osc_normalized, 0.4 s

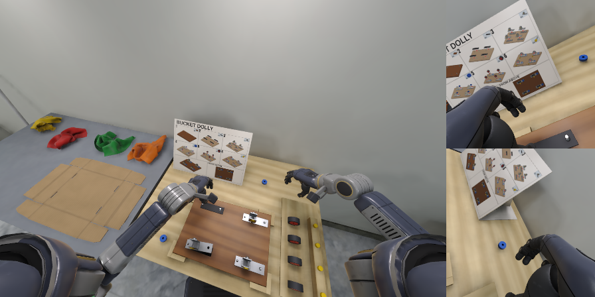R 407 -308 161, 1 1 -100, 91 42 1, 54, tips 15 13 125, 24 81 126, 6 81 125, -10 40 66, -22 39 60. L 388 68 144, -2 -18 -98, -98 18 -1, 51, tips 15 -14 124, 24 -80 126, 7 -80 125, -10 -40 66, -21 -39 59. Base. Head 0 49. Camera 110 -1 758, 66 0 -75, 0 -100 0

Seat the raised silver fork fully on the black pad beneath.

[0.013, -0.005, -0.007, 0.001, 0.003, 0.000, -0.12, 0.000, 0.000, 0.000, 0.000, 0.000, 0.000, 0.000, 0.000, 0.000, 0.000, 0.000, 0.000, 0.000, 0.000, 0.000, 0.014, -0.005, -0.004, 0.002, 0.004, 0.000, -0.07, 0.000, 0.000, 0.000, 0.000, 0.000, 0.000, 0.000, 0.000, 0.000, 0.000, 0.000, 0.000, 0.000, 0.000, 0.000, -0.096, 0.028, 0.000, 0.000, 0.000]
